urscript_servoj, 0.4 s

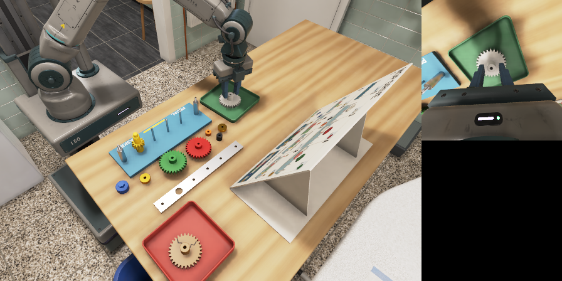R joints -64 38 -37 87 26 64 43, 490 363 43, -1 2 -100, 37 93 1, 32. Torso joints 421. Base. Camera 885 -177 617, -41 47 -78, 74 68 1
servoj([-1.1196, 0.6663, -0.6497, 1.5118, 0.4511, 1.1137, 0.7456])
rq_move(182)
set_torso([0.421])
set_base([0.000, 0.000, 0.0000])

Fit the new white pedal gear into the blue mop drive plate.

servoj([-1.1163, 0.6752, -0.6420, 1.5267, 0.4565, 1.0907, 0.7398])
set_base([0.000, 0.000, -0.0001])
